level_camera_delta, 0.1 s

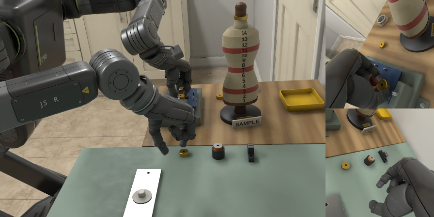R -20 415 599, 0 100 1, 88 0 47, 15, tips 15 26 124, 15 68 126, 7 43 74, -10 40 66, -21 39 60. L 4 445 879, 0 100 0, -70 0 -71, 8, tips 15 -30 124, 15 -62 125, 7 -45 62, -10 -42 56, -22 -42 51. Base. Camera 518, -5 48 88, 99 10 0

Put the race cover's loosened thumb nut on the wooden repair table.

R500500500500500500501t500500500i500500500m500500500r500500500l500500500 L501473495500508500492t501486496i503514496m500500500r500500500l500500500 B500500500
